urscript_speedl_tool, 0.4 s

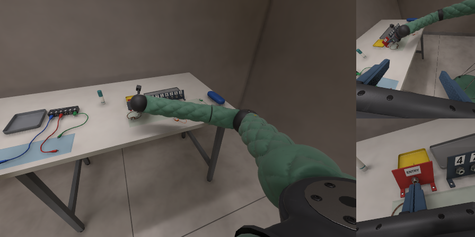R -247 485 784, -31 53 79, 93 0 37, 1. L -478 228 270, 67 49 56, 47 31 -83, 110. Camera 527, 0 60 80, 100 -1 0

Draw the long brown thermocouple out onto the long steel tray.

speedl(in_tool([-0.017, 0.000, -0.082, 0.00, 0.00, 0.00]), a=5) # right
rq_move(255) # right
speedl(in_tool([0.000, 0.000, 0.000, 0.00, 0.00, 0.00]), a=5) # left
rq_move(0) # left
